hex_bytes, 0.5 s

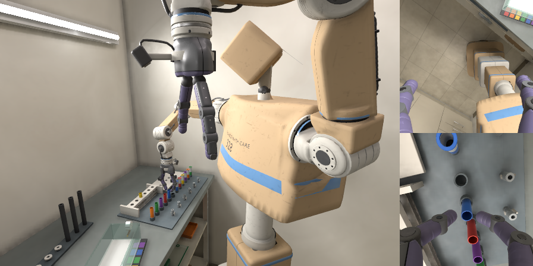R -174 565 1007, 1 100 -1, 82 -1 -57, 24, tips 0 -21 146, 0 20 146. L -11 92 336, 0 100 0, -33 0 94, 126, tips 0 75 146, 0 -74 147. Base. Camera 646, 0 25 97, 100 1 0

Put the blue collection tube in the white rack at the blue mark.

80080387A800800800EB180084A8008007C0801801802800800800800000800800800800800800800800800
